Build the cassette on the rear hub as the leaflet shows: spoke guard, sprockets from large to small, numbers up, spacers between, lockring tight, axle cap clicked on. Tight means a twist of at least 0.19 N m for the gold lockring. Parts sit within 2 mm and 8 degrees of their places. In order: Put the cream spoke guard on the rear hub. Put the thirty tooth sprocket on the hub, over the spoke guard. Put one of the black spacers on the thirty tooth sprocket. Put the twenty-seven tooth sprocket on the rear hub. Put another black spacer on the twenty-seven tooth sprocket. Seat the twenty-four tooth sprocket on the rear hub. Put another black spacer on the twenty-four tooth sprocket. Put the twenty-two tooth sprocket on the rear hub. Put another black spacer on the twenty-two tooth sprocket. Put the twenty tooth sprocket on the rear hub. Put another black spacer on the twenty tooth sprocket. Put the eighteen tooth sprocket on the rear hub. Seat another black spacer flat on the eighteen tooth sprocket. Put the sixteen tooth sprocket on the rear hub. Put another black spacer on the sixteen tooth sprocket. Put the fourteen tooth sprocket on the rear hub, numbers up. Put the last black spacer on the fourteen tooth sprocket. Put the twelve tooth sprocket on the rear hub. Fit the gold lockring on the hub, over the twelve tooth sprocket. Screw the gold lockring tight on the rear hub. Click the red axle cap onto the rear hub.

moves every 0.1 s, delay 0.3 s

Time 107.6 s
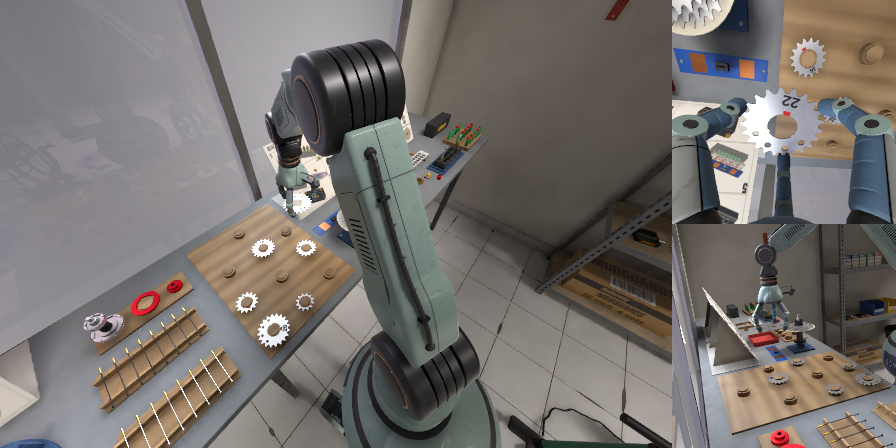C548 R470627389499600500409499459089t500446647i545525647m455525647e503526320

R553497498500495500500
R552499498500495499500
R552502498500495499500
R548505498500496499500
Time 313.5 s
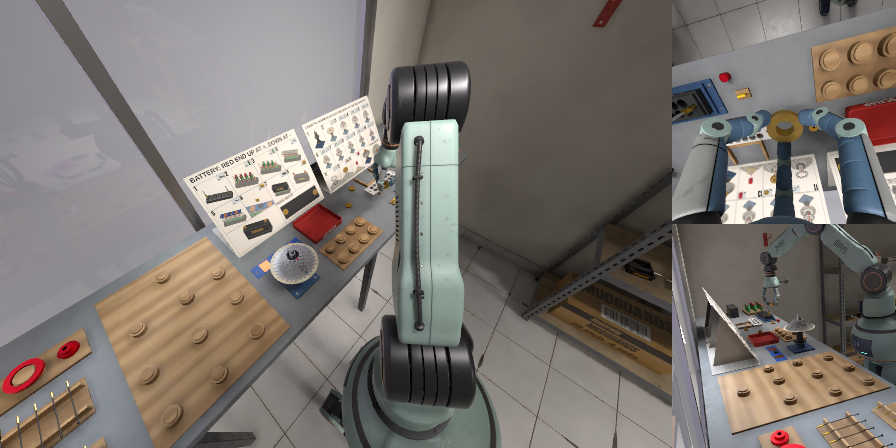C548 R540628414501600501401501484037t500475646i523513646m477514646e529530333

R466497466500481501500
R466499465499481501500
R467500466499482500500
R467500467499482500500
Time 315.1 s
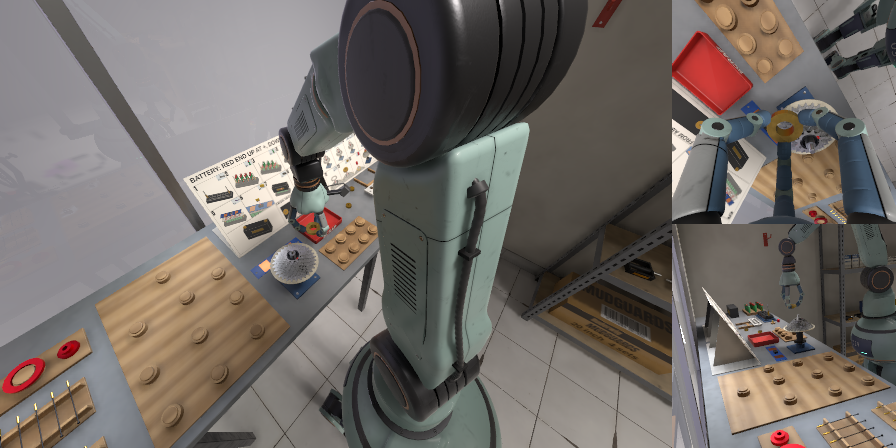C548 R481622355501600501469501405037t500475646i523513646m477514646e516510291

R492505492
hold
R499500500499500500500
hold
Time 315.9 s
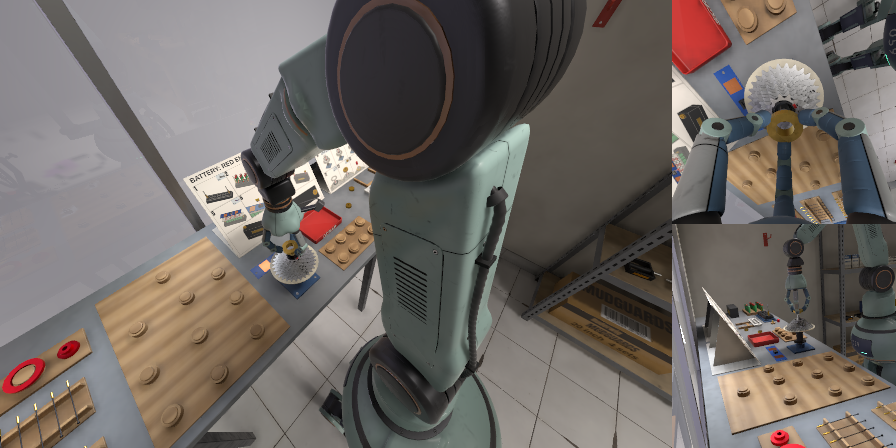C548 R469624342501600500484500401037t500475646i523513646m477514646e515510289

R500503501
R500504500
R500505500
R500505500
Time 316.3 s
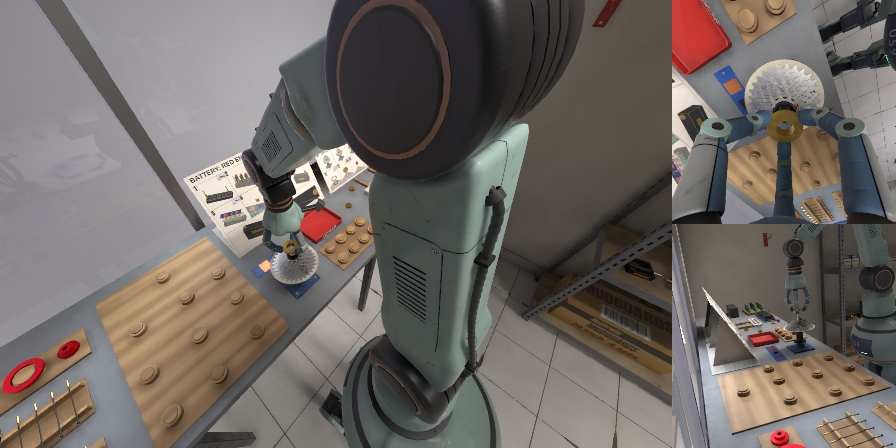C548 R469625342501600500484500401037t500475646i523513646m477514646e515510289

R500506500
R500505500
R500505500
R500505500
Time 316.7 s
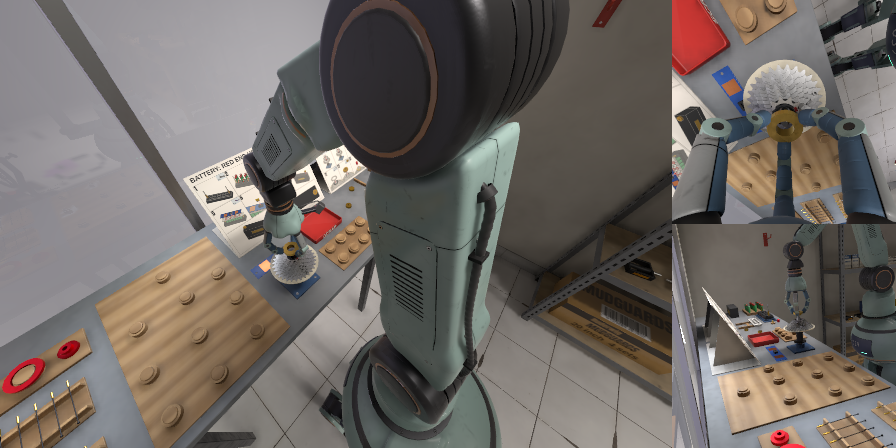C548 R469627342501600500484500401037t500475646i523513646m477514646e514511290

R500505500
R500505500
R500505500
R500505500
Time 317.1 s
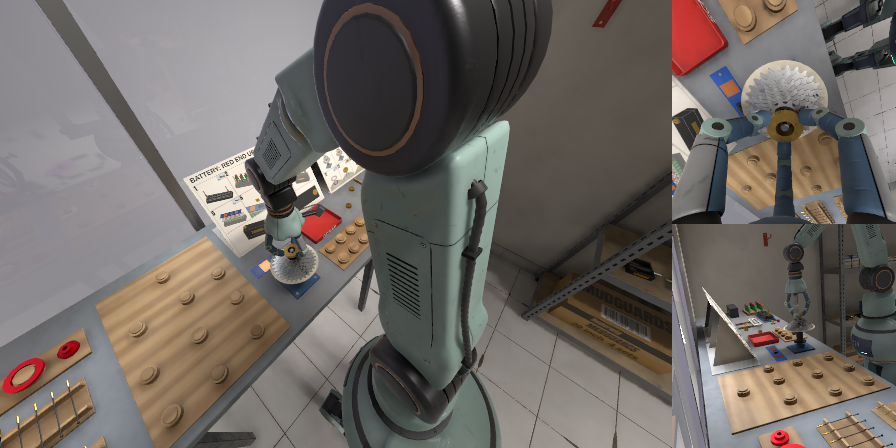C548 R469629342501600500484500401037t500475646i523513646m477514646e513511291

R500506500
R500505500
R500503500
R500500500
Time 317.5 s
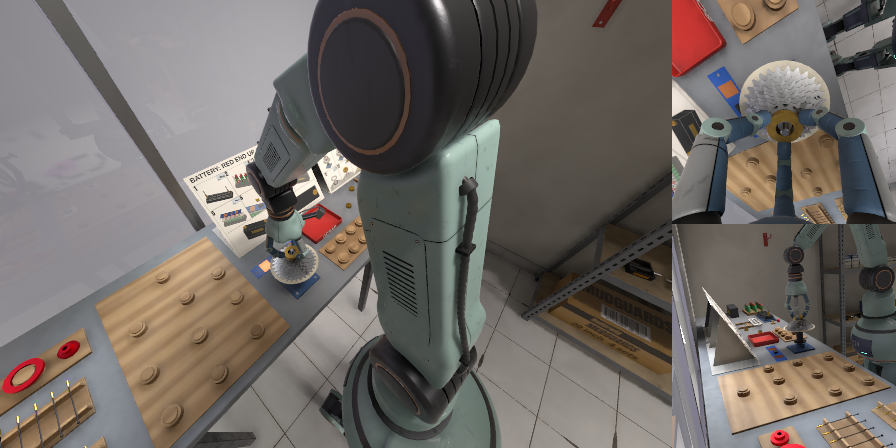C548 R469631342501600500484500401037t500475646i523513646m477514646e512511292

hold
hold
hold
hold
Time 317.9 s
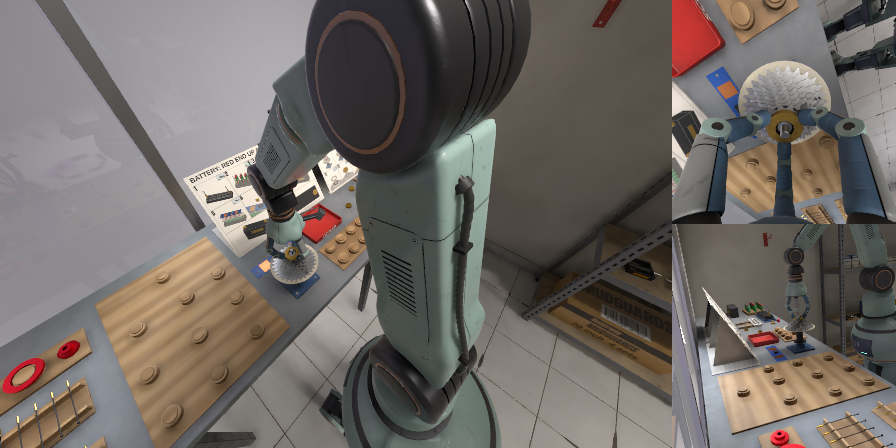C548 R469632342501600500484500401036t500475646i523513646m477514646e511512293

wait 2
R500500500500522500500
R500500500501544500500
R500500500501552500500i489496496m510493495
R500500500500552500500
R500500500500553500500
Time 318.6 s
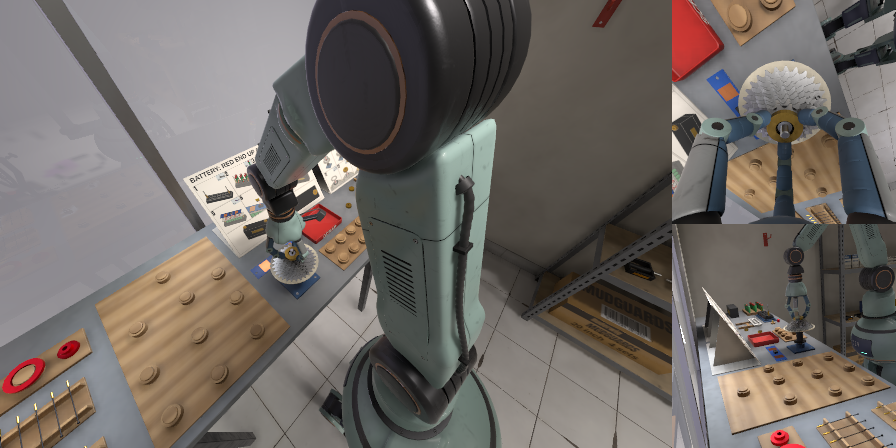C548 R469632342501600500472500404037t500475646i524513646m477514646e511512293

R500500500500552500500
R500500500501553500500
R500500500501553500500
R500500500500552501500
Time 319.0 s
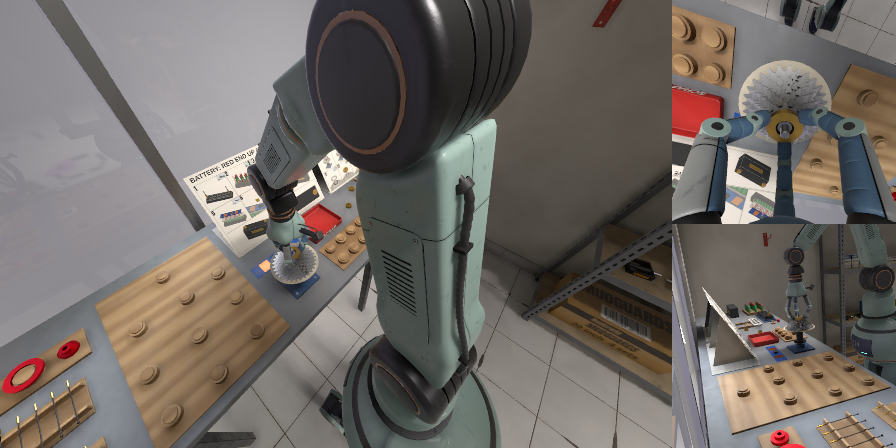C548 R469632342501600500412501452037t500475646i524513646m478514646e511512292

R500500500500553501500
R499500500500553500500
R499500500501553500500
R500500500501553500500
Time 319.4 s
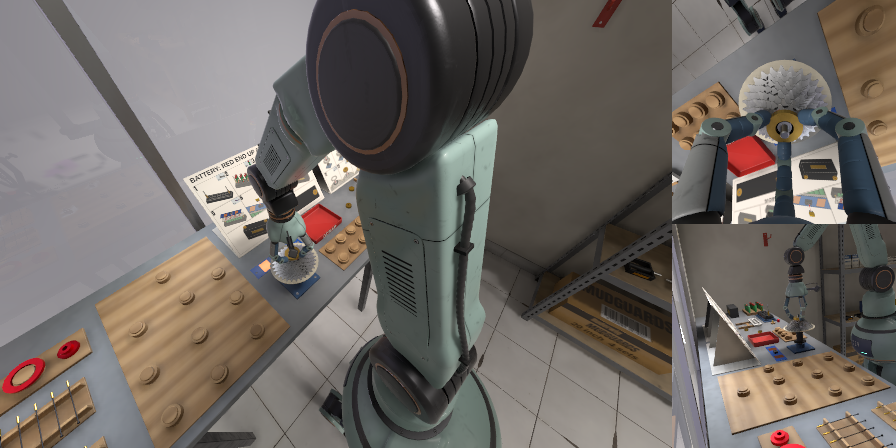C548 R469632342500600500407500538037t500475646i524513646m477514646e512512292

R500499500500552500500
R499500500500552500500
R499500500501553500500
R500499500501553500500
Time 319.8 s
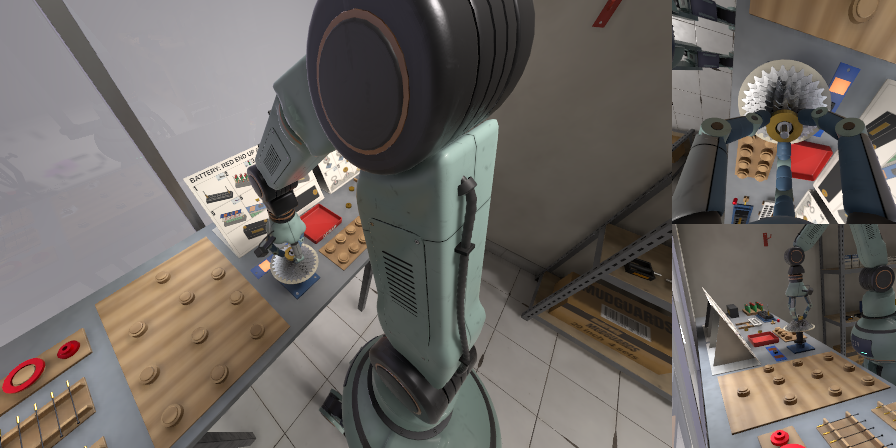C548 R469632342501600500462500592037t500474646i523513646m477513646e511512292

R500499500500553500500
R499500500500552500500
R499500500501553500500
R500499500501553500500
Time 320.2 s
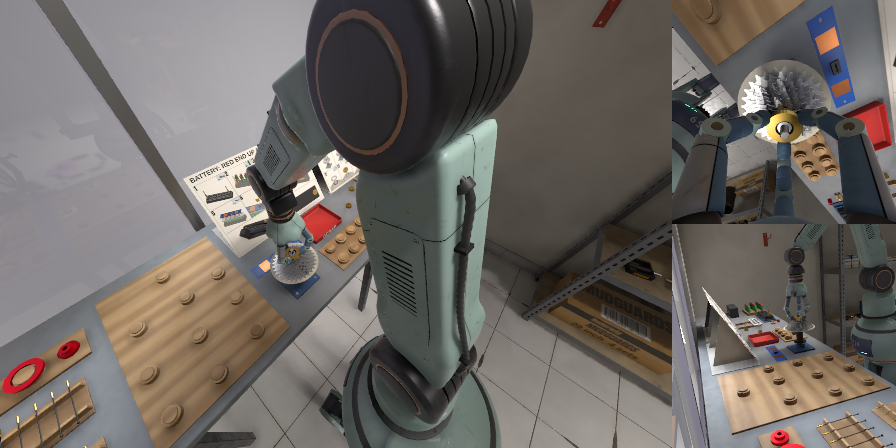C548 R469632342501600500539500592037t500474646i523513646m477513646e511512292

R500499501501552500500
R500499501500552500500
R500499500500552500500
R500499500501552500500
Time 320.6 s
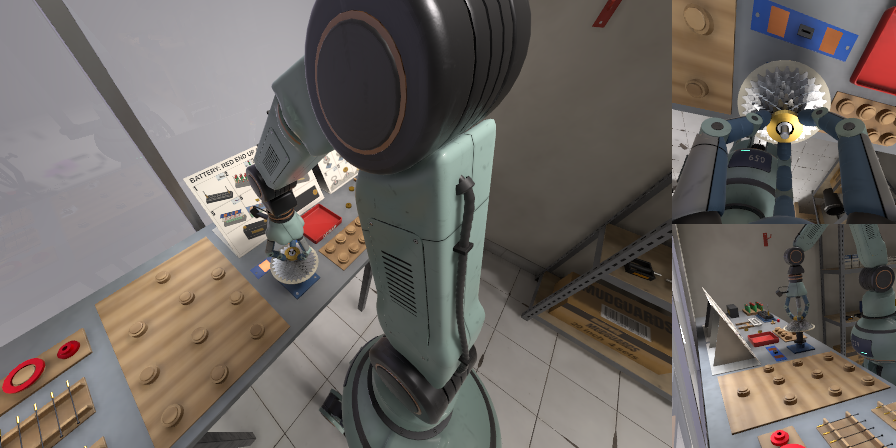C548 R469632342501600500589499545037t500475646i523513646m477514646e511512292

R500499500501550500500
R500499500500531500500
R500499500500511500500
hold
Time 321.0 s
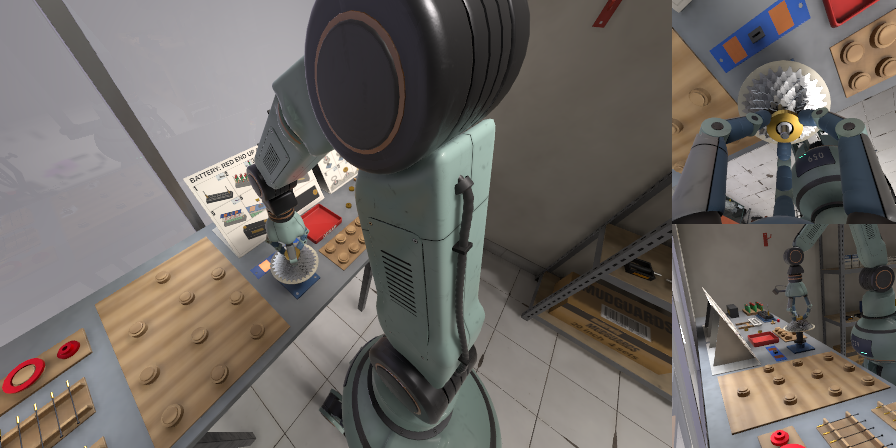C548 R469632342501600500595499470037t500475646i523513646m477514646e511512292

hold
Rt500506498i492496497m508494497
Rt500502499i497499499m503498499
Rt500499500i501501500m499501500
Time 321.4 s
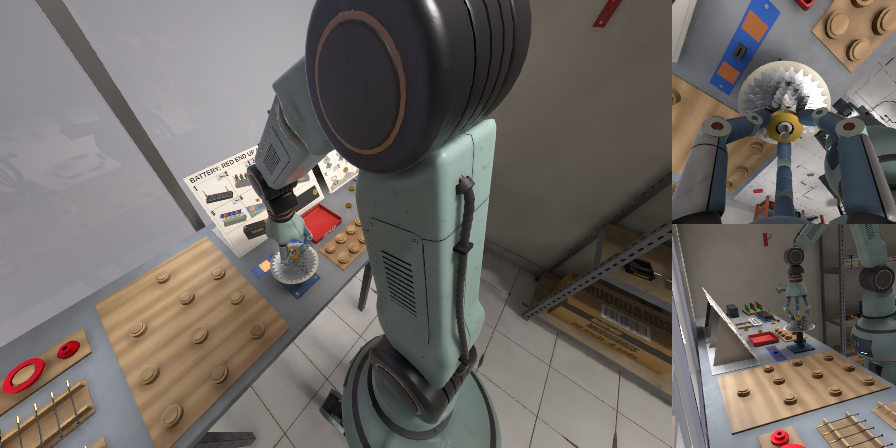C548 R469632342500600500583500444039t500474646i524514646m476514646e511512292

Rt500498500i502501500m498501500
hold
R500500500
R500500500
R500495500t500499500i499500500m501500500
R500491500500496500500t500498500i500500501m500500501
R500493500500475500500
R501498500500453500500i501500500m499500500
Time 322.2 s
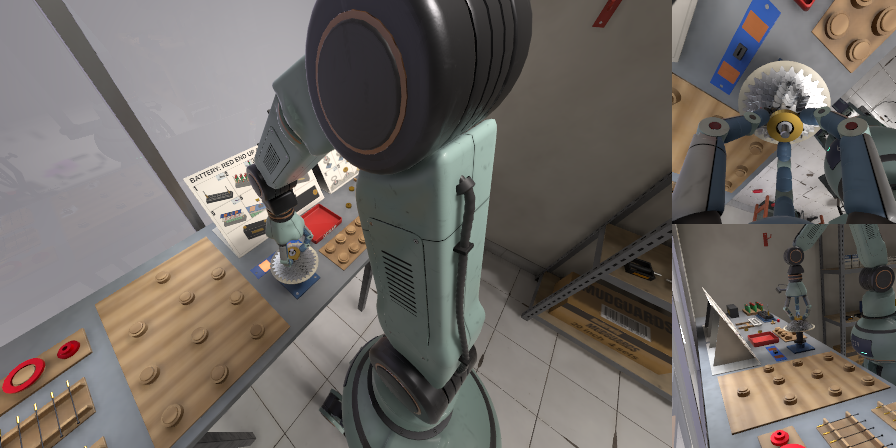C548 R469632342501600500583500444041t500472646i525515646m475515646e511512292

R501500500500444500500
R500500500499442500500
R500500500499442500500
R500500500500442500500
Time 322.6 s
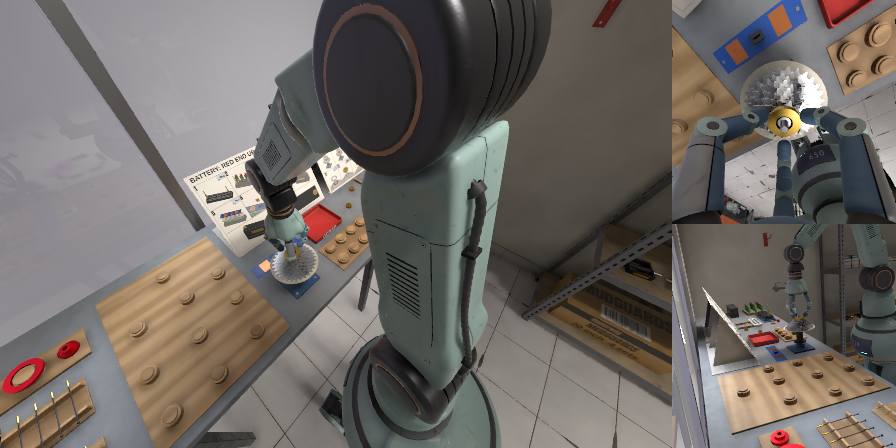C548 R469629342500600500599500488043t500471646i526515647m475515647e513511291

R500500500500442500500
R500500500500442500500
R500500500500441500500
R500500500499441499500
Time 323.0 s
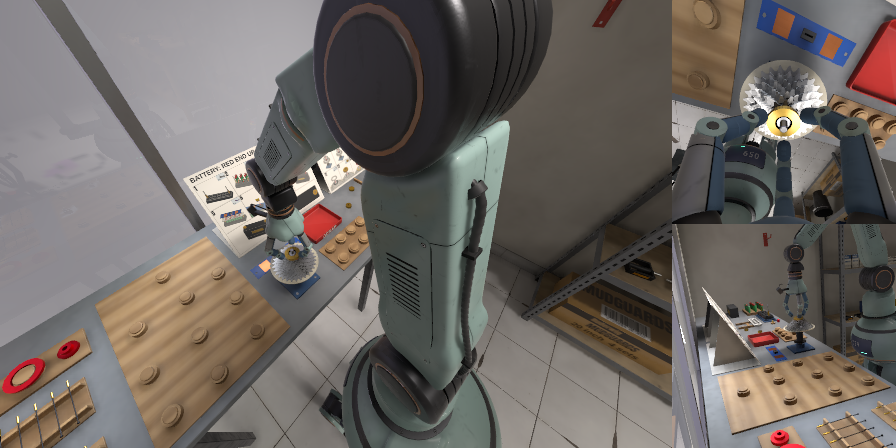C548 R469629342500600500573500569043t500471646i526515646m474515646e513511291

R500500500499441499500
R500500500500442500500
R500500500500441500500
R500500500499442500500
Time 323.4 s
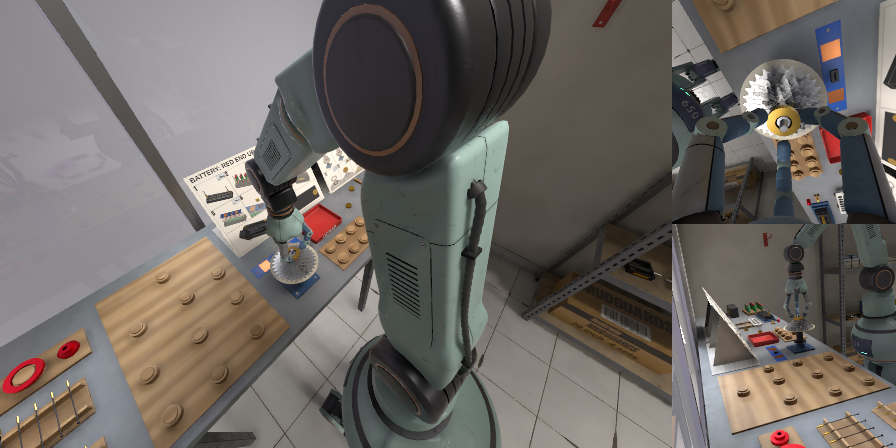C548 R469629342501600500493500600043t500471646i526515646m474515646e513511291

R500500500499441500500
R500500500500441500500
R500500500500441500500
R500500500500441499500
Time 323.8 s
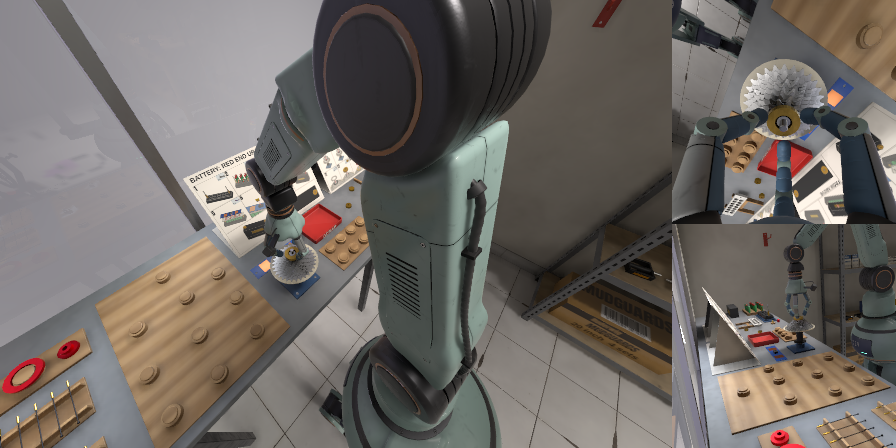C548 R469629342500600500419500558043t500471646i526515646m474515646e513511291

R500500500500441499500
R500500500500442500500
R500500500499441500500
R500500500499442500500
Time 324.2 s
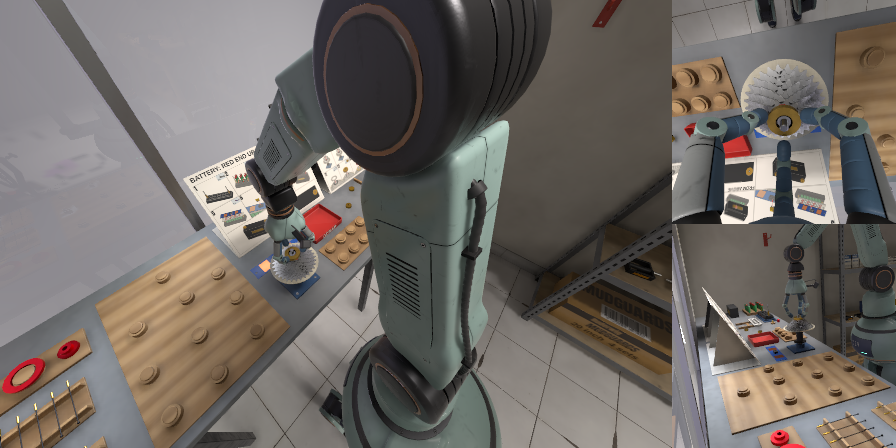C548 R469629342501600500407501463043t500471646i526515646m474515646e513511291

R500500500500442500500
R500500500500441500500
R500500500500441500500
R500500500500445500500
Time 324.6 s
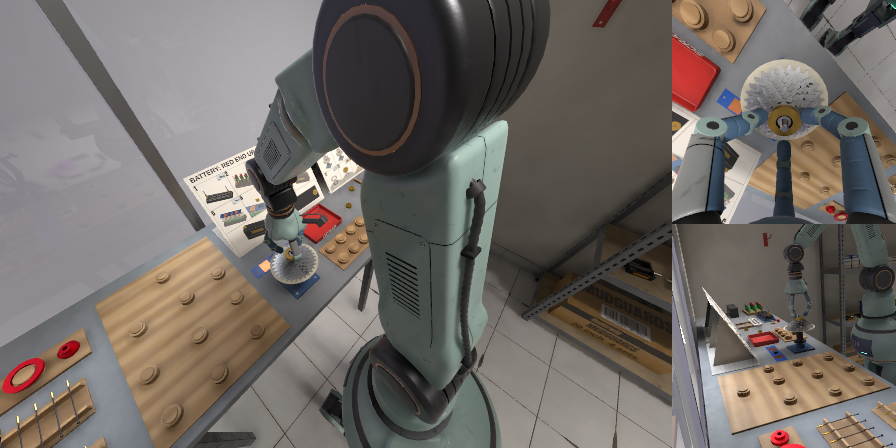C548 R469629342500600500459500409043t500471646i526515646m474515646e513511291

R500500500500466500500
hold
hold
hold
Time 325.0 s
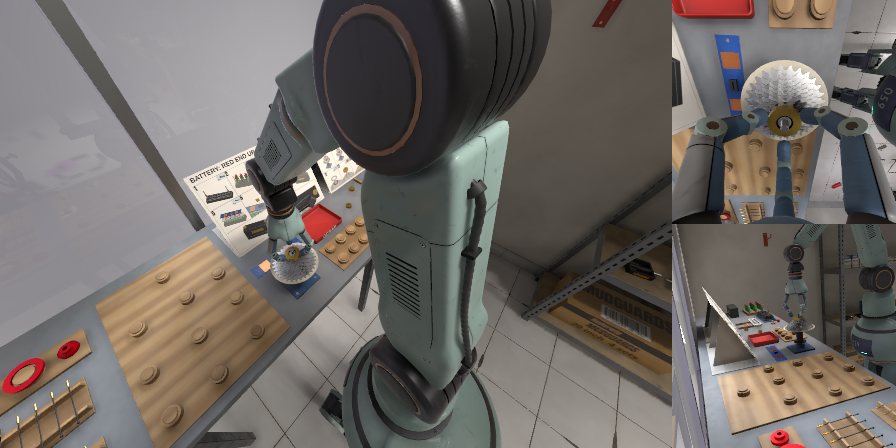C548 R469629342500600500538500408043t500471646i526515646m474515646e513511291

Rt500504500i496498500m504498500
hold
hold
hold
Rt500509497i489494495m511493495
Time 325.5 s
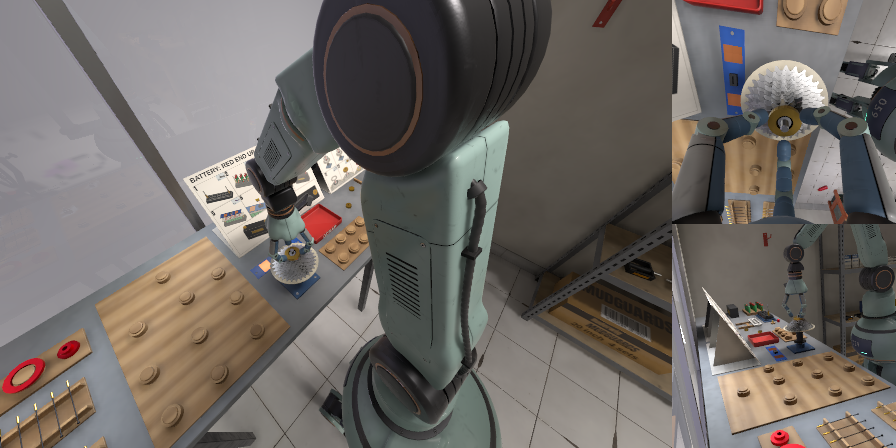C548 R469629342500600500542500409040t500472646i525514646m476514646e513511291

Rt500503500i496498499m504498499
Rt500509497i488493495m512493495
Rt500499501i500500501m500500501
Rt500496502i505503503m495503503
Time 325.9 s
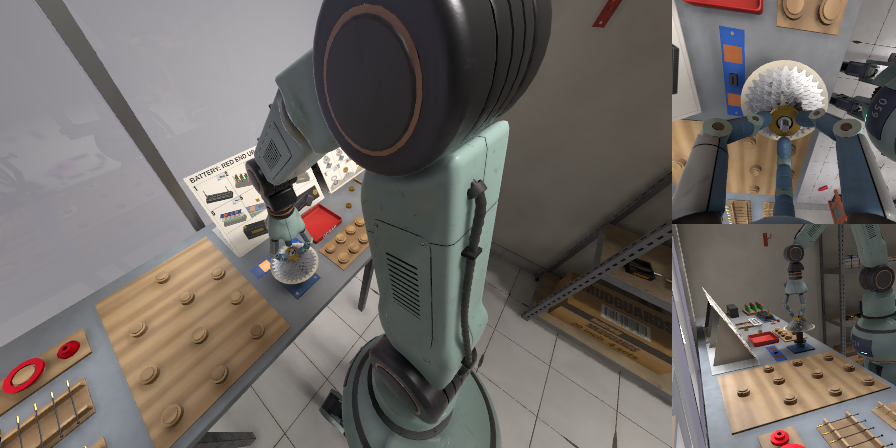C548 R469629342500600500542500409026t500478645i518510644m482510644e513511291

hold
R500501500
R500505500t500499500
R500506500
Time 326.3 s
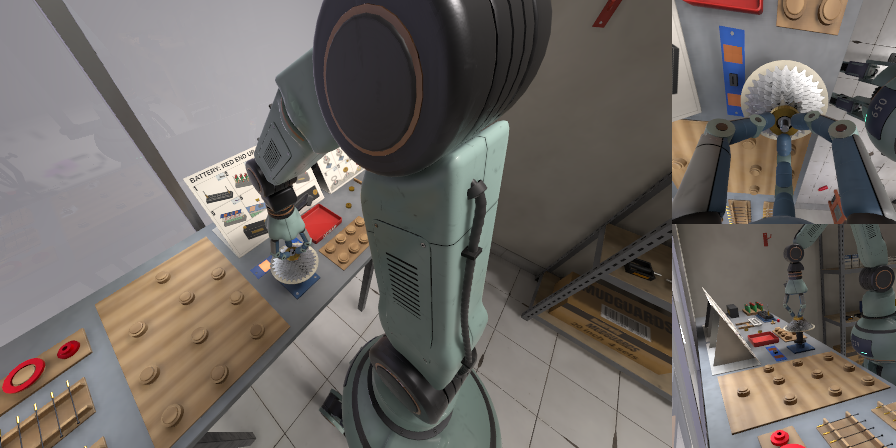C548 R469629342500600500542500409025t500478646i517510645m483510645e513511291

R500506500m498501501
Ri502501501m497502501
Ri502502501
Ri503502502m497502502
R500505500500512500500m497502502
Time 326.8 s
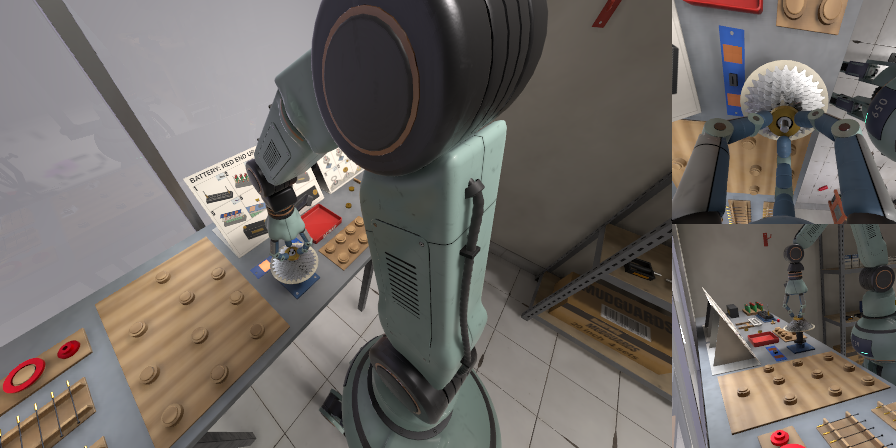C548 R469630342500600500542500409030t500476646i519511646m481511645e512511291

R500505500500534500500m496502502
R500506500501549500500m496502502
R500506500501554500500i503503502m495502503
R500506500500555500500i504503503
R500506500500555500500i504504503m494502503
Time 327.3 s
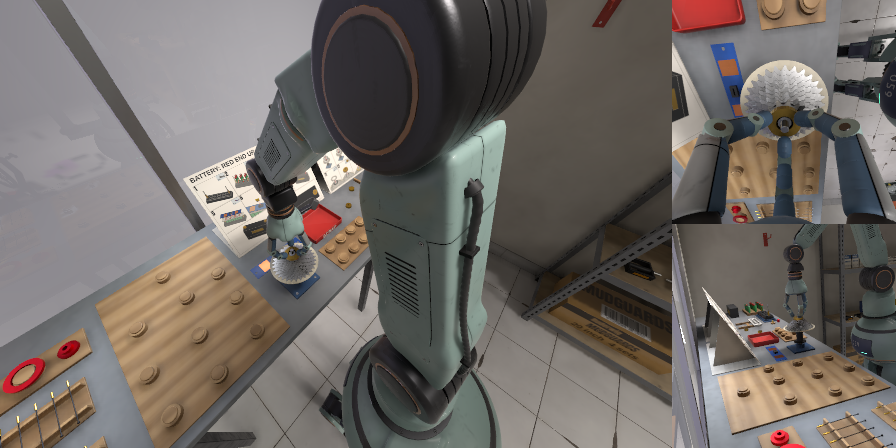C548 R469630342500600500511500401030t500476646i520511645m481512645e512511292

R499506500500555500500
R499506500501555500500i504505503m493502503
R499506500501556499500
R499506500500556500500i504506503
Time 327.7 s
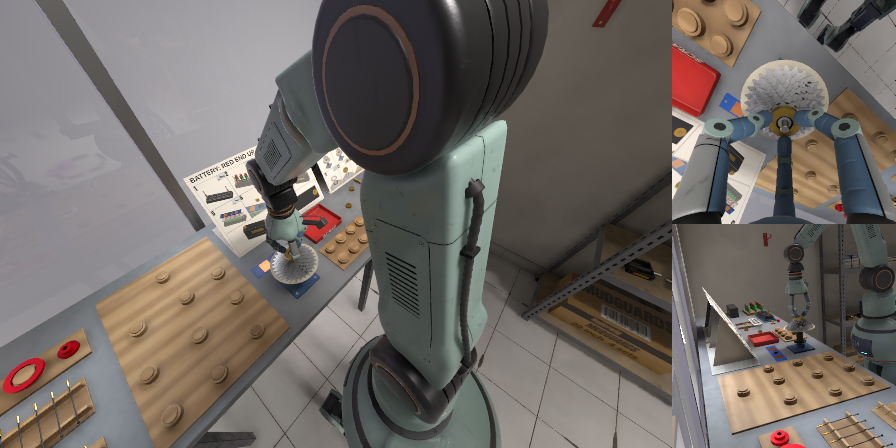C548 R469630342500600500435500424030t500476646i520510646m481512646e512511291

R499506500500555500500i505506503m492503503
R500506501500555500500i505507504m492504504
R500506501500555499500i506507504
R499506501500556499500i506508504
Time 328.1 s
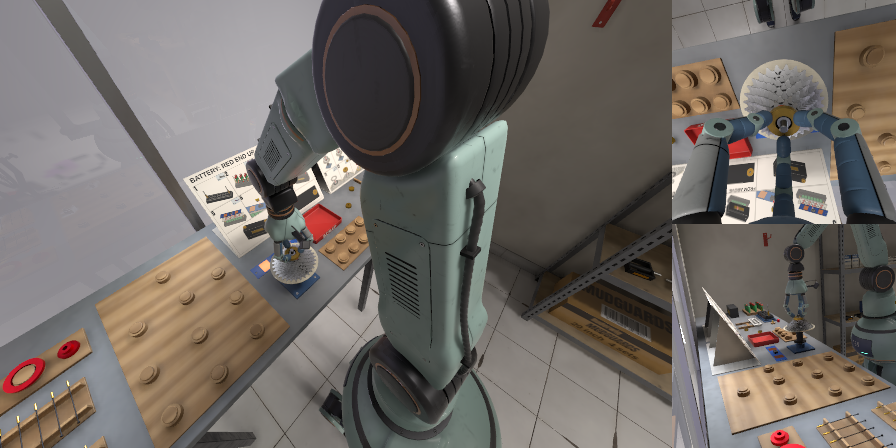C548 R469630342500600500400500496029t500476646i519510646m481511646e512511291

R499506501500555500500m491504503
R500506501500554500500
R500506501500555500500i507509503m491505503
R500506501500555500500i508509503m491506503
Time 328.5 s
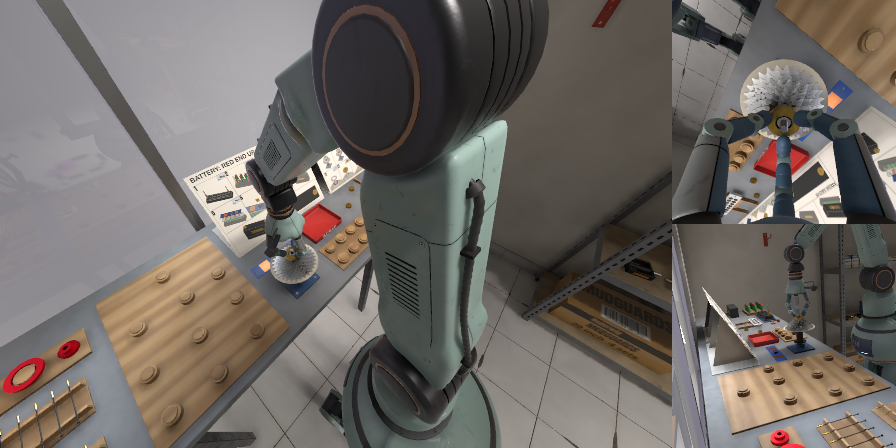C548 R469629342500600500429500570029t500476646i519510646m481510646e512511292

R500506501500555500500m491506504
R500506501500555500500i509509504m490506504
R500506501499556500500i507508503
R500506500499555500500i498497499m489504504
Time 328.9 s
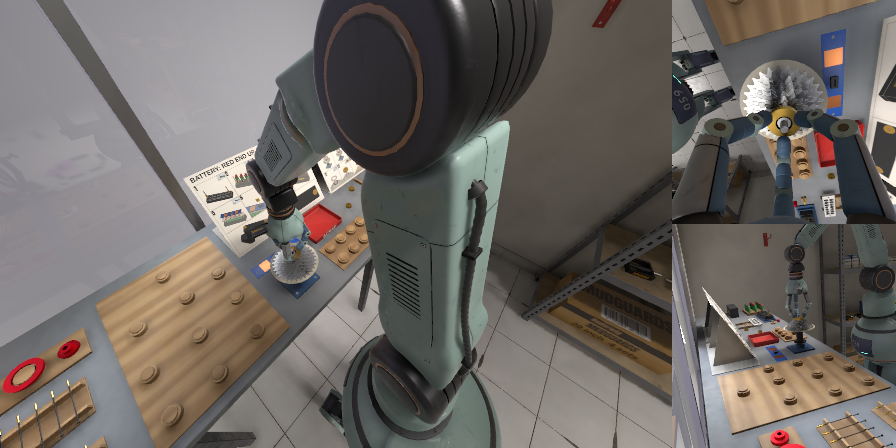C548 R469630342500600501502499600030t500476646i519511646m480511646e513511291

R500506499500555500500i495494497m488503504
R500506499500556501500i495494497
R501506499500555501500
R501506499500555501500m488502504
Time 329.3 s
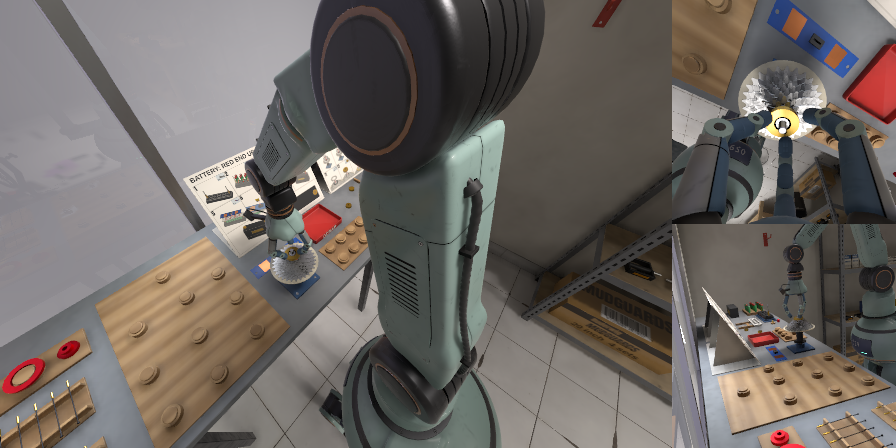C548 R469630343501600500575499567036t500476646i525517649m481514646e512511292

R500506499501555500500i499499500
R500506499501556500500
R499506499501543500500m487502504
R499506499501521500500m487501504
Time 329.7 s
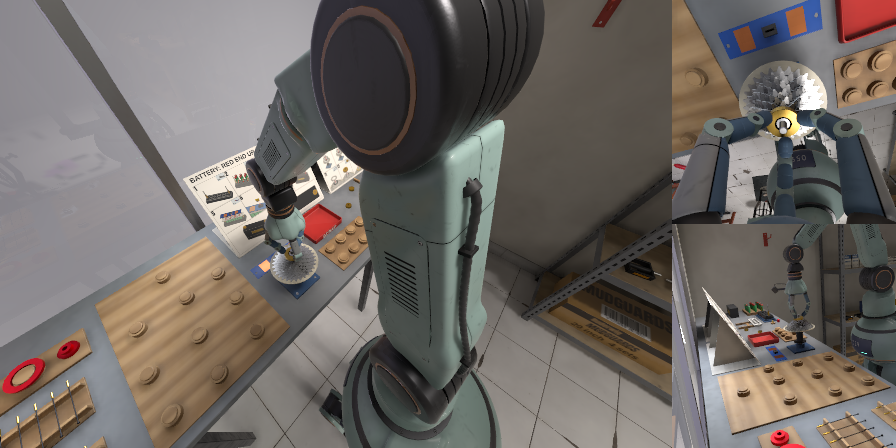C548 R469630342500600500600499490033t500476646i522513646m480513646e512511292

hold
hold
Rm486502505
hold
